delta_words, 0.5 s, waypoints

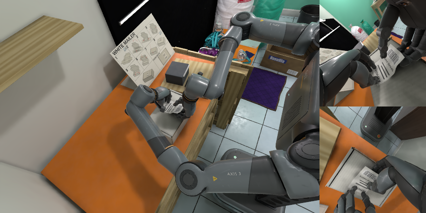R -8 666 455, -67 62 41, 44 78 -44, 25, tips 17 29 123, 26 71 123, 6 70 125, -14 64 121. L -73 686 500, -3 100 7, -55 4 -83, 24, tips 17 -27 124, 25 -67 125, 6 -67 125, -14 -68 121. Camera 1641, -12 81 57, 99 14 0

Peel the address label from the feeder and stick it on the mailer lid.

R left 1 tipaway 0 close 5t500500500i500493501m500496500r500501500 L left 1 down 10 near 1 tipaway 0 open 1t500502501i500500500m500500500r500500500
